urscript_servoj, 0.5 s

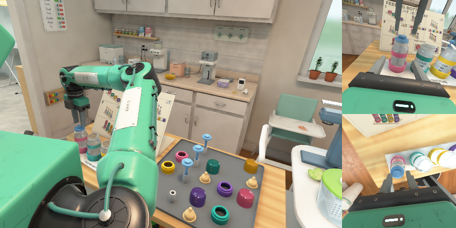R joints 109 -8 -107 64 -65 82 -89, 608 160 155, 0 -1 -100, -40 -91 1, 40. L joints 38 63 -70 131 147 42 92, 556 189 72, 91 -41 -9, -41 -91 -1, 76. Torso joints 618. Base. Camera -109 -344 585, 90 13 -42, 17 -98 6
servoj([1.8940, -0.1434, -1.8664, 1.1150, -1.1357, 1.4242, -1.5474]) # right
rq_move(162) # right
servoj([0.6632, 1.1018, -1.2163, 2.2919, 2.5683, 0.7255, 1.6046]) # left
rq_move(79) # left
set_torso([0.618])
set_base([0.000, 0.000, 0.0000])

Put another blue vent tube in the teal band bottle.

servoj([1.9769, 0.1276, -1.8806, 1.4468, -1.1377, 1.3910, -1.5089]) # right
servoj([0.6651, 1.1032, -1.2160, 2.2933, 2.5714, 0.7256, 1.6036]) # left
set_torso([0.617])
set_base([0.000, 0.000, 0.0002])
